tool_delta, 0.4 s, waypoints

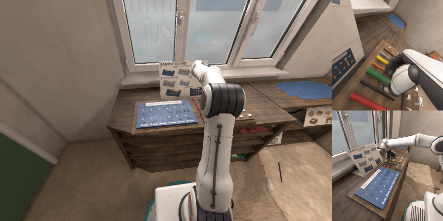R 325 518 699, 0 100 -1, 99 0 12, 31, tips 21 40 177, 34 92 178, 9 93 178, -14 57 94, -30 55 85. Base. Head -7 42. Camera 578, 0 67 74, 100 0 0

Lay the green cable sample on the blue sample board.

R500500518500500500501t500501500i500501500m501500500r500500500l500500500 B500500500 E500500
